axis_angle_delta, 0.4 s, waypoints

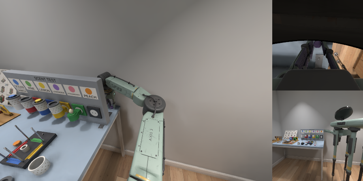R 841 -16 29, 9 -5 -100, -46 -89 0, 27. Base. Camera 242 -28 500, 82 -27 -51, -31 -95 0

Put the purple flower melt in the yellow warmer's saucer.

position: -0.6 -0.3 2.0; rotation: 0.16 -0.29 -0.94 0.1; gripper: 2.5
base: 0.0 0.0 0.0
